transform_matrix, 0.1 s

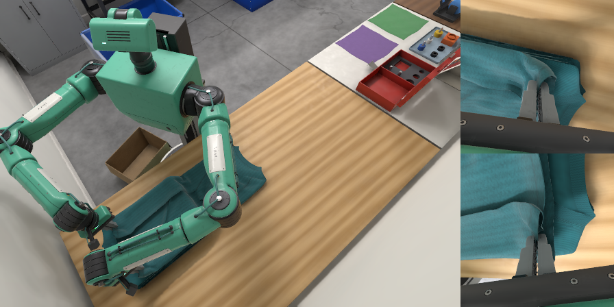R 564 36 929, -18 9 -98, 85 -48 -20, 3. L 655 203 931, -17 10 -98, 85 -49 -20, 4. Base. Camera 652 604 1900, -46 -24 -86, -36 93 -7
right matrix: 0.490 0.853 -0.178 0.564 0.872 -0.481 0.094 0.036 -0.005 -0.201 -0.980 0.929; gripper: 0.003
left matrix: 0.501 0.848 -0.173 0.655 0.866 -0.492 0.096 0.203 -0.004 -0.197 -0.980 0.931; gripper: 0.004
base: 0.000 0.000 0.000

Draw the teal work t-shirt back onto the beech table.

right matrix: 0.490 0.857 -0.162 0.558 0.872 -0.481 0.090 0.039 -0.001 -0.186 -0.983 0.938; gripper: 0.000
left matrix: 0.501 0.850 -0.162 0.650 0.865 -0.493 0.091 0.205 -0.003 -0.186 -0.983 0.941; gripper: 0.005
